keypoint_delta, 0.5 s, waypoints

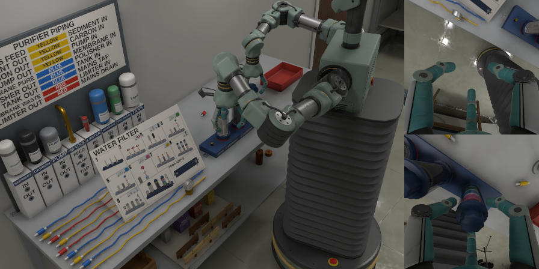R 169 1050 1699, 0 100 1, 63 0 78, 63, tips 0 -40 147, 34 20 147, -34 20 146. L 35 896 1238, 0 100 1, -23 -1 97, 69, tips 0 43 147, 37 -21 147, -37 -21 147. Base. Camera 2017, -4 60 80, 100 6 0

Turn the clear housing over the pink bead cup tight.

R500499500591501496408501503i500500500m500500500 L500500500499500505501500496t500500500i500500500m500500500 B500500500
